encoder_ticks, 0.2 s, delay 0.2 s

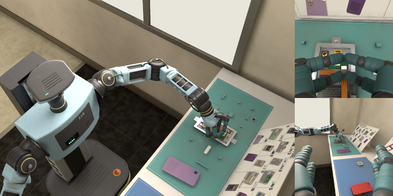R joints 23 57 31 98 -43 93 -132, 392 -336 289, 27 96 -7, 96 -26 10, 112, tips 19 -66 131, 19 66 131, -19 66 131, -19 -66 131. L joints 50 64 -36 97 -120 72 -66, 609 390 40, 64 1 -77, 1 -100 0, 0, tips 19 7 108, 19 -7 108, -19 -8 109, -19 9 110. Torso joints 521. Base. Camera 763 -325 1290, -36 45 -82, 80 59 -3
2315,2696,2405,3167,1555,3107,543,112,19,-66,131,19,66,131,-19,66,131,-19,-66,131,2619,2777,1643,3156,678,2868,1291,0,19,7,108,19,-7,108,-19,-8,109,-19,9,110,521,0,0,2048

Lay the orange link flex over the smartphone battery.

2315,2696,2405,3167,1555,3107,543,112,19,-66,131,19,66,131,-19,66,131,-19,-66,131,2617,2768,1636,3141,687,2868,1272,0,19,7,108,19,-6,108,-19,-5,107,-19,5,107,521,0,0,2048
